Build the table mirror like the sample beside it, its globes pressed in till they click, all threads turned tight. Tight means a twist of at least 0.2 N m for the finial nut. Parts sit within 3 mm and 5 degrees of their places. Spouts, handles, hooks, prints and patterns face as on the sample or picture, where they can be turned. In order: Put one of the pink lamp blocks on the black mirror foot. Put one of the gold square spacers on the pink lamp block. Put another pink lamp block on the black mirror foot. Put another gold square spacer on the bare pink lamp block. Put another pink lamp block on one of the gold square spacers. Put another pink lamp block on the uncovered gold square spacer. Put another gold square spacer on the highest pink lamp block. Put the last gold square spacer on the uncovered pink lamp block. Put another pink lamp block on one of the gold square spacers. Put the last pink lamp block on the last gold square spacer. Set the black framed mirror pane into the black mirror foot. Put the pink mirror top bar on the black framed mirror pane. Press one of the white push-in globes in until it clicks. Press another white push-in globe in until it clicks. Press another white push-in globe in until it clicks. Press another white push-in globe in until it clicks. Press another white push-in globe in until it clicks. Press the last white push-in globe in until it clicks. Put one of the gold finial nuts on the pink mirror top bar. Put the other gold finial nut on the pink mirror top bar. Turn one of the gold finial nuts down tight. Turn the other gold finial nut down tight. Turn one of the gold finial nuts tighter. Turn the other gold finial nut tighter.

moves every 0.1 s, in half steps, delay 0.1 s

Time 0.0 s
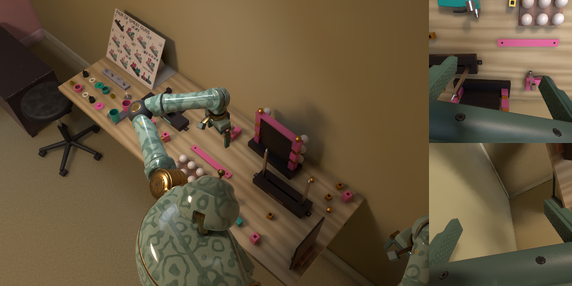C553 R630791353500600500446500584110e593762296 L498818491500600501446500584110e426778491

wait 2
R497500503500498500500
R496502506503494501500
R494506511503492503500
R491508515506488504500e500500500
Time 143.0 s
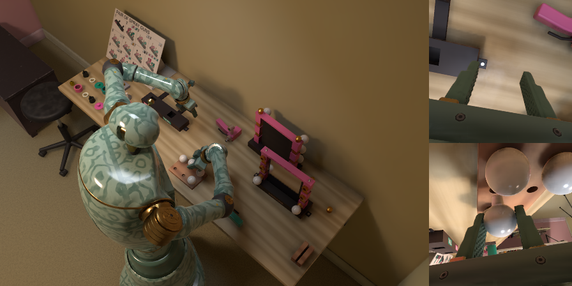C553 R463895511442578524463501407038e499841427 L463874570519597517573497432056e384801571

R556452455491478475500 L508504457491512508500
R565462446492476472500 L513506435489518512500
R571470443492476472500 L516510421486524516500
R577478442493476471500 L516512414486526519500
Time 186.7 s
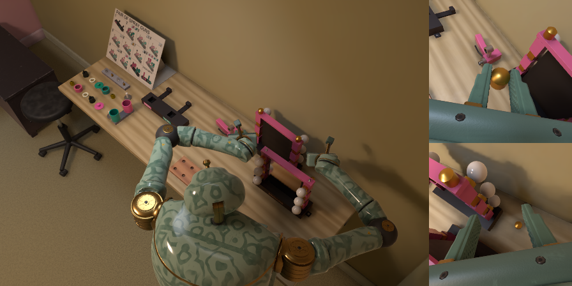C553 R597846487505572570600501492056e627805383 L523836508499557582600498504024e450796476

R509524496481534504500 L581506456
R509524496483534504500 L580510458
R510524494482534506500 L575512461
R508524494482534506500 L562510466502502500500
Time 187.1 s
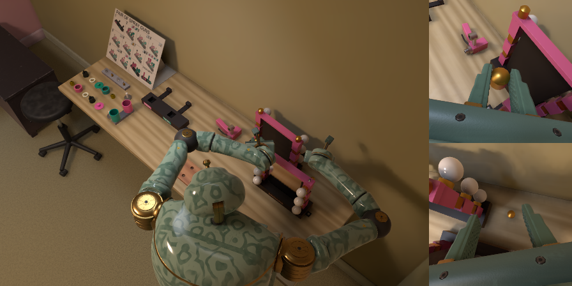C553 R599851486518580556595501468056e624805390 L540838499499558582600498503024e468797472

R505524495482534508497 L545508474
R503524495484534508500 L524506485
R503522495486534509500
R503522495485534511500 L500498498
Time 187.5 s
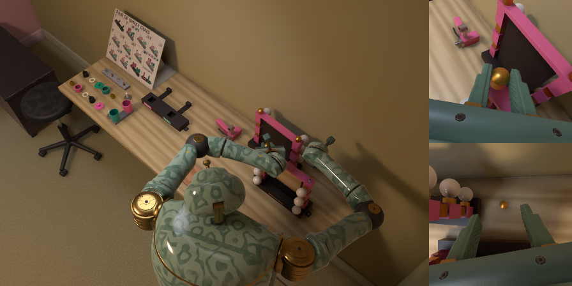C553 R601857485525588540584501445053e620805398 L548840495499557582600498502024e478799467

R503522495485536511500
R503524495486534513500
R503524495488534514497
R503522495488534514500
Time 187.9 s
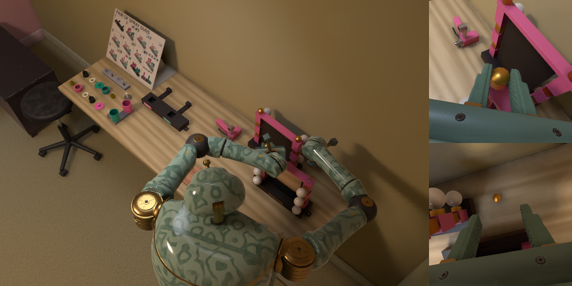C553 R602862484525594525567502426050e616806403 L548840495499557582600498502024e478799467

R501522496488534514500
R500522498490534516500
R501522496492534517497
R500522498492534517500
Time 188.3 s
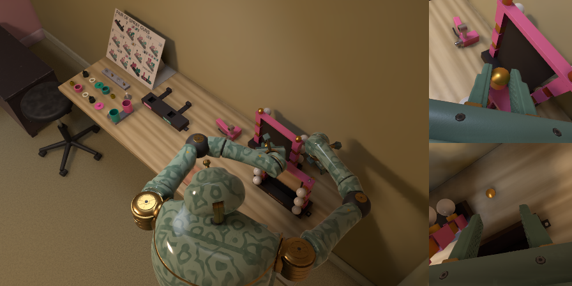C553 R602867484519598511546501411047e613807408 L548840495499557582600498502024e478799467

R500522498494534517500
R498522500496534517500
R500522500496534517500
R498520500498534518500
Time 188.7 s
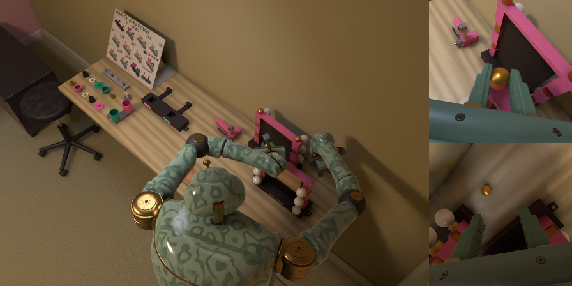C553 R602872484508600503523501403047e610808410 L548840495499557582600498502024e478799467

R498520500498534518497
R500522500500534518500
R500520502500534518500
R497520503502534519500
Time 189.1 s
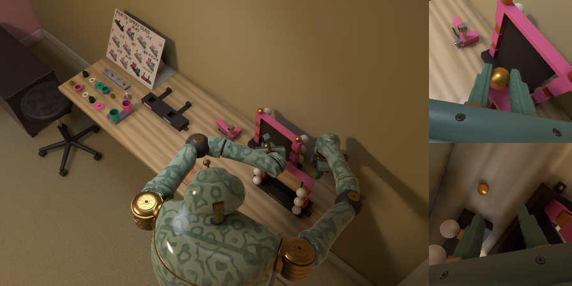C553 R602876484495600501498501400044e608811411 L548840495499557582600498502024e478799467

R497520503504534517500
R499520504504534517500
R499522504504532517500
R499520506506534518500
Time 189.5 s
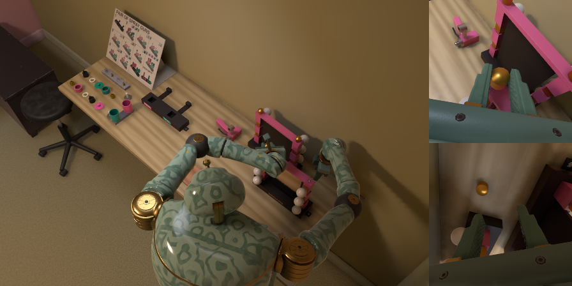C553 R602881485482598506473501404044e608814410 L548840495499557582600498502024e478799467

R501520506508534518500e513512482
R502520507508534516500e513512481
R501520506509534514500e512516478
R500520508511534515500e513518472
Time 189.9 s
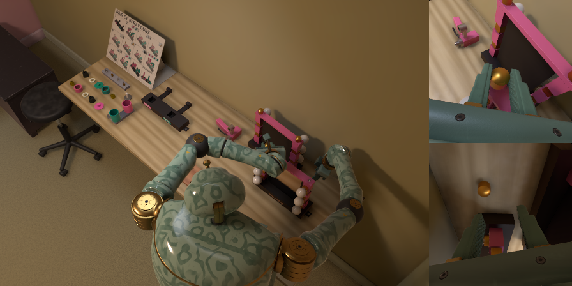C553 R602886487473595517450501413044e609817407 L548840495499557582600498502024e478799467

R500518508513534515500
R501520506513534515500
R502518509513534514500
R502518509514534512500
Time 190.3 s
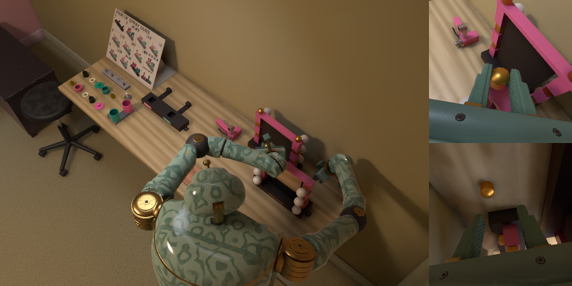C553 R602890488469589532430501429044e612821402 L548840495499557582600498502024e478799467

R502518509516534512500
R502520509516534512500
R502518509516534510500
R503518511517534508500
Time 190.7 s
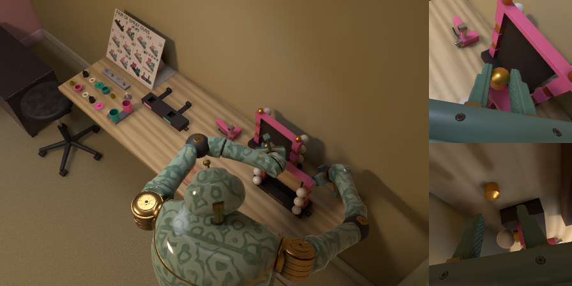C553 R603894491471583548414500448044e614826396 L548840495499557582600498502024e478799467

R504518509517532506500
R501514506515526506500
R501510504511520505500
R501504504507512504500
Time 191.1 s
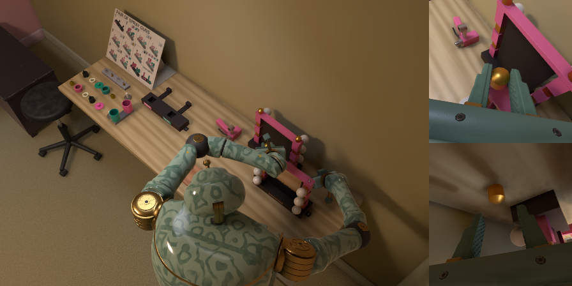C553 R603897492479575562405500468044e615829391 L548840495499557582600498502024e478799467

hold
hold
hold
R500510500 L500504500
R499520504499500498500 L500510500
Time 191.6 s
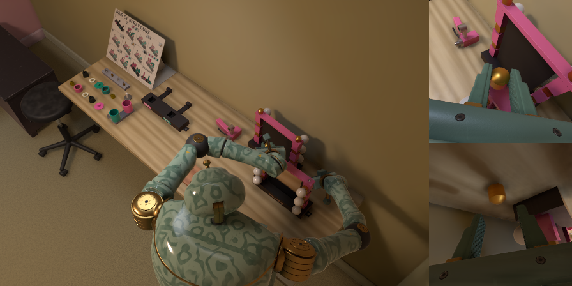C553 R603898493480574565404500471044e615830390 L548840495499557582600498502024e478799467

R496526507 L500516500
R496526509 L500518500
R499526506 L499516498
R497520503 L499512498
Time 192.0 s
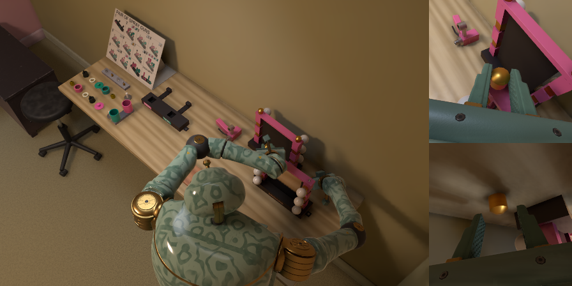C553 R603903494481574564404500471044e612833393 L548843495499557582600498502024e478801467

R498512501
hold
hold
R502498500500500500460
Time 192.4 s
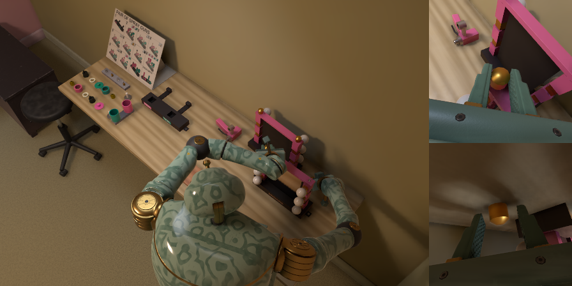C553 R603906495481574564404500471044e609835394 L548844495499557582600498502023e478802467

R502498500500500500460
R500498500500500500461
hold
R500496500
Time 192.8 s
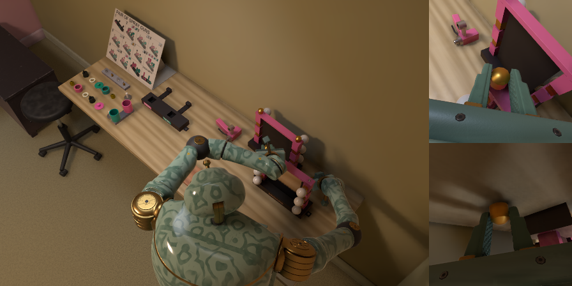C553 R603906495481574564404500471024e609835394 L548844495499557582600498502023e478802467

R501480502
R503460503500498500500e519474496
R507434506500494500500
R510414509500490500500
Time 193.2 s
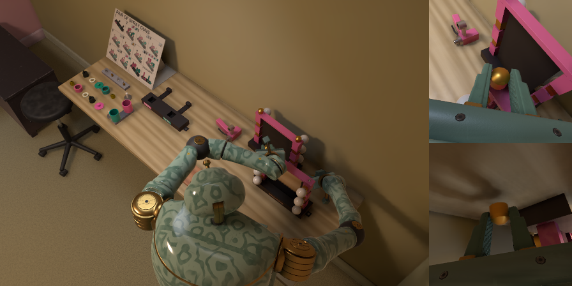C553 R603901496480574564405501470024e611832394 L548844495499557582600498502023e478802467

R511398507500484500500
R510392502500480500500
R504388491500480500500
R496388481500480502500
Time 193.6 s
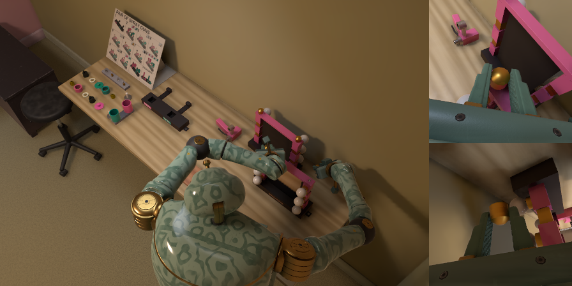C553 R606880496474574562409501459024e617823392 L548844495499556583600498502023e478802467

R490392467500480502500e534448471
R482396456500478500500
R474402446500478500500
R468410439500478502500
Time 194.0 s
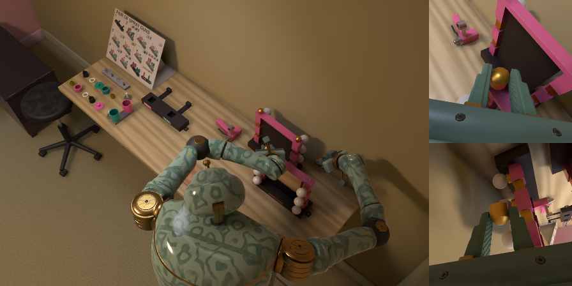C553 R603857489466574557415502447024e624813386 L548844495499556583600498502023e478802467

R460420428500478502500
R454432419500480502500
R449450413500480502500
R445466413500480502500
